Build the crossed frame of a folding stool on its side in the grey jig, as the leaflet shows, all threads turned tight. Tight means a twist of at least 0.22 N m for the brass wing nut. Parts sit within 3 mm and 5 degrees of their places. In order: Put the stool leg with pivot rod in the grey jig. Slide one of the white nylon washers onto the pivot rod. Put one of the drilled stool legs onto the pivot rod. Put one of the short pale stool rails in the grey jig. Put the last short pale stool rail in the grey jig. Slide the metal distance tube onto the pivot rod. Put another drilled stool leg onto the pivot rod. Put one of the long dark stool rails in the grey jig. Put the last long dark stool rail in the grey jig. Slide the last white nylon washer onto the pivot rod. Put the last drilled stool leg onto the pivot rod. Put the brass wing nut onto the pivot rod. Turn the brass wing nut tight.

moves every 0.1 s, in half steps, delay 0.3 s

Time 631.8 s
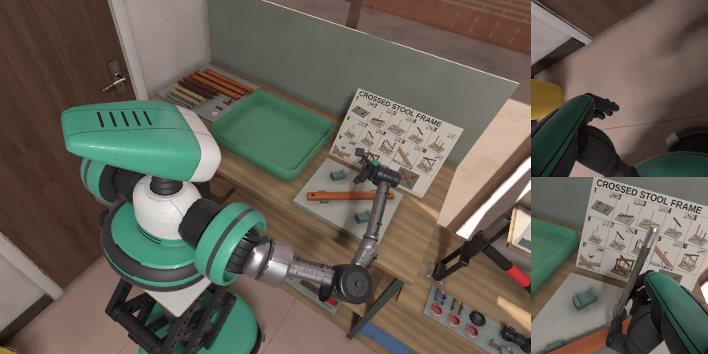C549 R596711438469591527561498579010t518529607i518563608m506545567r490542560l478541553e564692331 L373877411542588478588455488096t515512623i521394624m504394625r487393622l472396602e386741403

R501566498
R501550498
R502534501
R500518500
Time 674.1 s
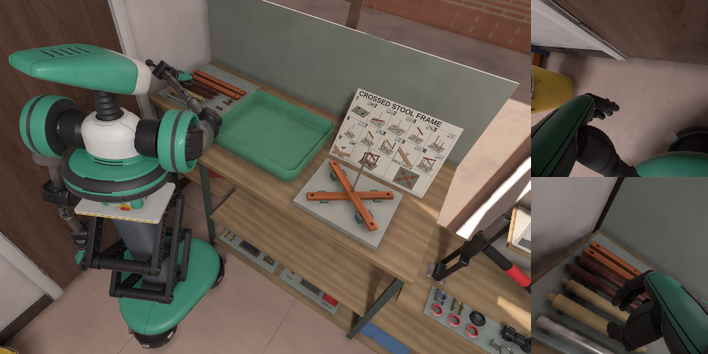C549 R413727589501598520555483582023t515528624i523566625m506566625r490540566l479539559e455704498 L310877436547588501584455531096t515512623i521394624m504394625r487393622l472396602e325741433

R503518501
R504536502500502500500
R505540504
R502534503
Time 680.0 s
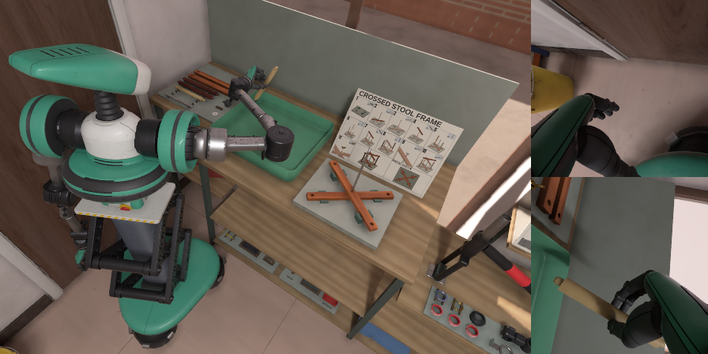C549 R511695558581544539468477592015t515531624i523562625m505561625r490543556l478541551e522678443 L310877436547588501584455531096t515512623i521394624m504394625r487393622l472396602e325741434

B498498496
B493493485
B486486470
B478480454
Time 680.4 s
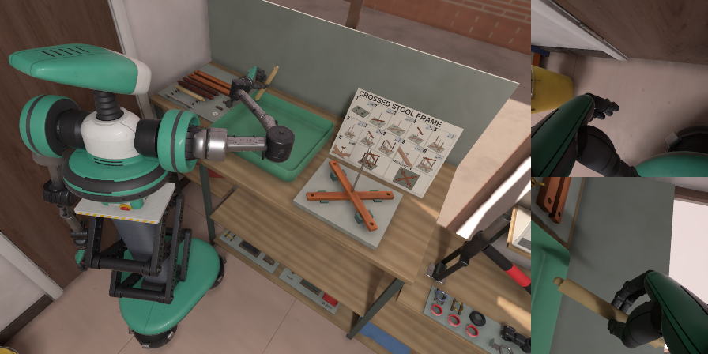C549 R511695558581544539467477592015t515531624i523562625m505562625r490543556l478541551e522678443 L310877436547588501584455531096t515512623i521394624m504394625r487393622l472396602e325741434

B472474442
R504498492502500499500 B468471434
B467470431
B467470432
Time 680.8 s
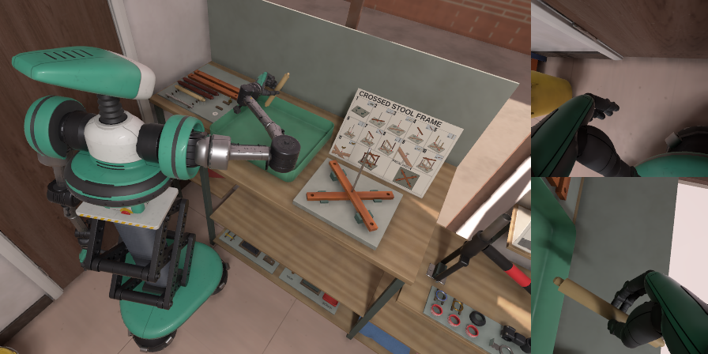C549 R526695542584544532475478594015t515531624i523562625m505562625r490543556l478541551e527678426 L316878436547588496586455524096t515512623i521394624m504394625r487393622l472396602e331741433

B470472437
B474476447
B481482460
R495498506 B489489476
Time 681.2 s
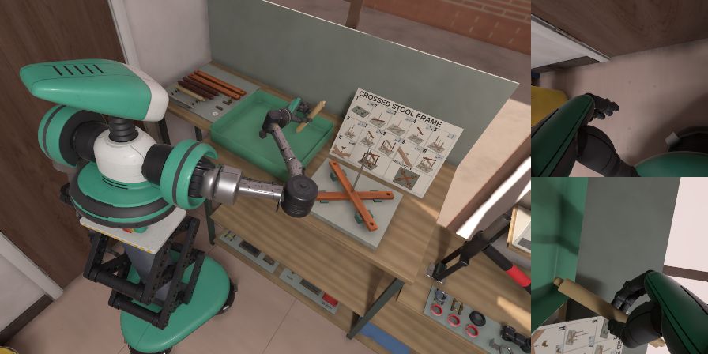C549 R557695497589543515494477597015t515531624i523562625m505562625r490543556l478541551e535678384 L330877436545588488589455506096t515512623i521394624m504394625r487393622l472396602e344741430

hold
hold
hold
hold
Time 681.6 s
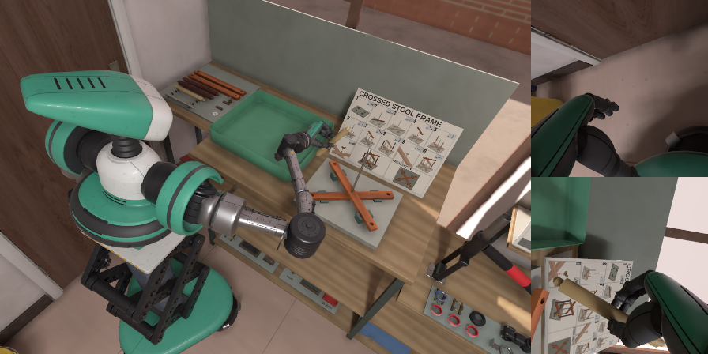C549 R571695466590543505506477597015t515531624i523562625m505562625r490543556l478541551e535678357 L338877434543588483589455495096t515512623i521394624m504394625r487393622l472396602e351741427

hold
R502500501496496495500t502534485
R504500508492492487500
R508500510488490482500
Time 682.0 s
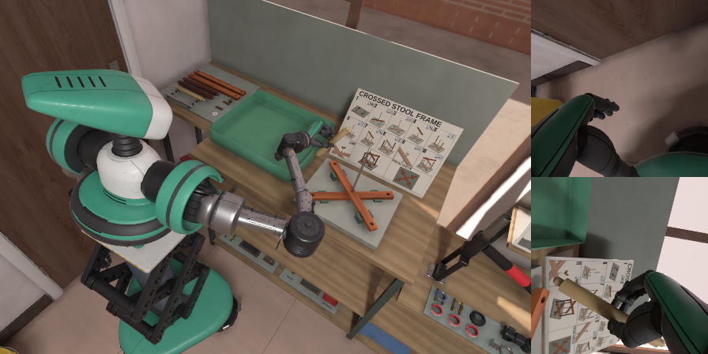C549 R571695467590543504506477597015t515531624i523562625m505562625r490543556l478541551e536678357 L338878434543588482589455495096t515512623i521394624m504394625r487393622l472396602e351741427

R511498509486488481500
R512498510485486478500
R513500509484486477500
R514502512482486476500
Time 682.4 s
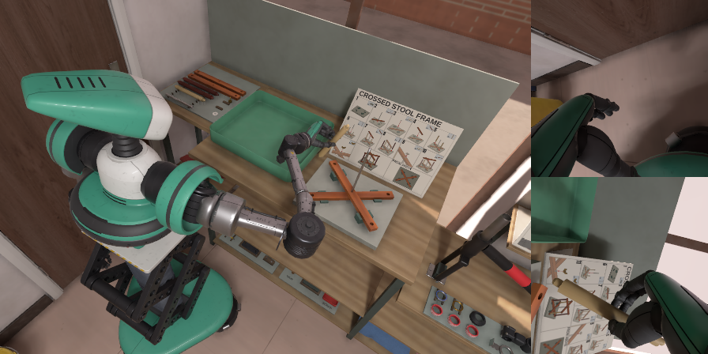C549 R572695468593537506500482598015t514531624i523562625m505562625r490543556l478541551e536678357 L338877434543588482589455495096t515512623i521394624m504394625r487393622l472396602e351741427

R517506511484486477500
R524518511488488482500
R531528508492490487500
R529532507496494492500
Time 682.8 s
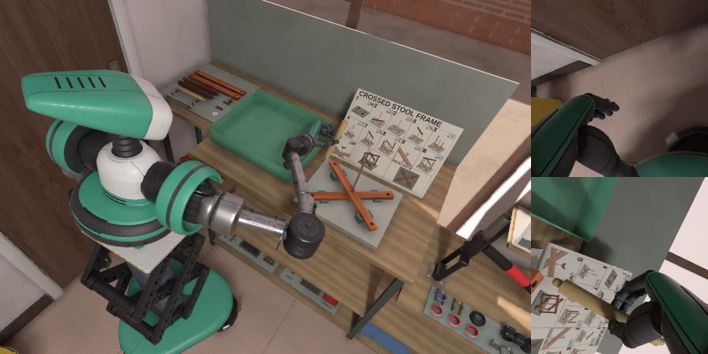C549 R575694471597522512488495599015t514532624i523562625m505562625r490543556l478541551e535678357 L338877434543588482589455495096t515512623i521394624m504394625r487393622l472396602e351741427

R524528504
R513516502
R504504501
hold
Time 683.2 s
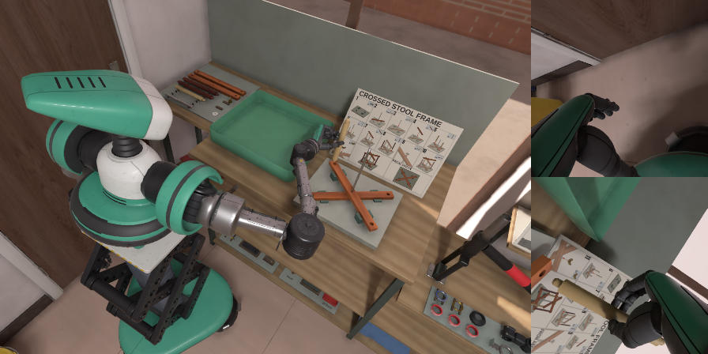C549 R580698473597513518482503598015t514532624i523562625m505562625r490543556l478541551e535680358 L338877434543588482589455495096t515512623i521394624m504394625r487393622l472396602e351741427

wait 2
R500500500
R498502499
R496508499503500499500
R496510499
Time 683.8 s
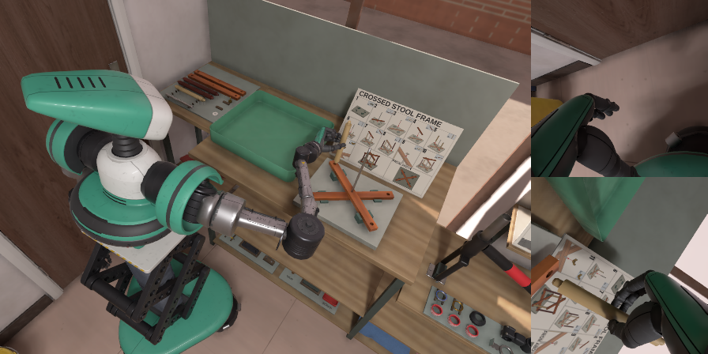C549 R583701474597513518481503598015t514532624i523562625m505562625r490543556l478541551e535680358 L338877434543588482589455495096t515512623i521394624m504394625r487393622l472396602e351741427

R497506501503500499500
R497500501
hold
hold
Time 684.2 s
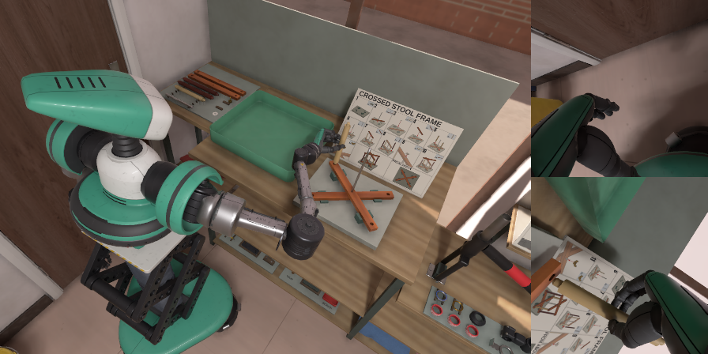C549 R582703474598512518481502598015t514532624i523562625m505562625r490543556l478541551e535681358 L338877434543588482589455495096t515512623i521394624m504394625r487393622l472396602e351741427

hold
R501500498
R502500497
hold
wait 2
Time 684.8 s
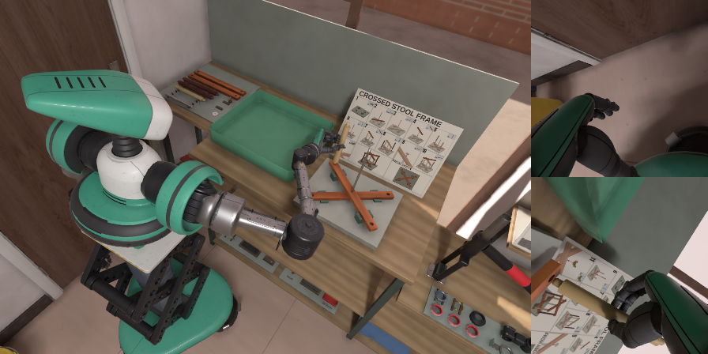C549 R582703474598512518481501598015t514532624i523562625m505562625r490543556l478541551e535681358 L338877434543588482589455495096t515512623i521394624m504394625r487393622l472396602e351741427

R500500500
R500502500499502502500
hold
R500502500
R500502500
R500504500t504533485i498481493m500483492
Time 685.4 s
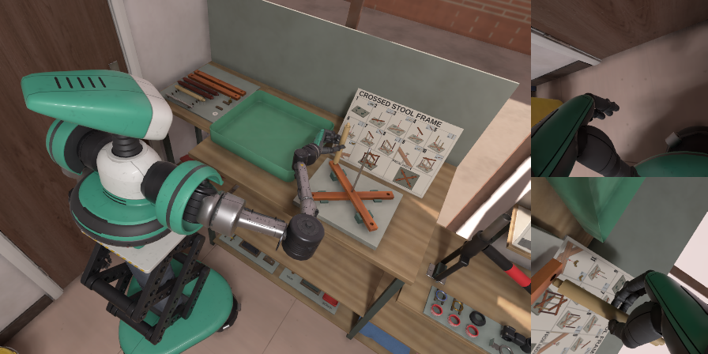C549 R582703473598513518482502598015t514532624i523562625m505562625r490543556l478541551e535681358 L338877434543588482589455495096t515512623i521394624m504394625r487393622l472396602e351741427

R500506500
R500506500
R500500500
hold
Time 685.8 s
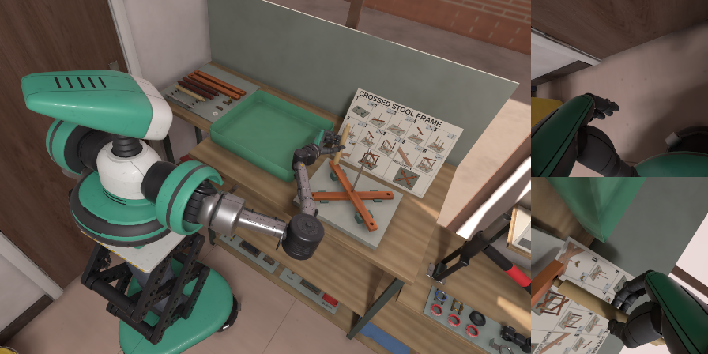C549 R582704473598513517482502598015t514531624i523562625m505562625r490543556l478541551e535681358 L338877434543588482589455495096t515512623i521394624m504394625r487393622l472396602e351741427

hold
R501500498
hold
hold
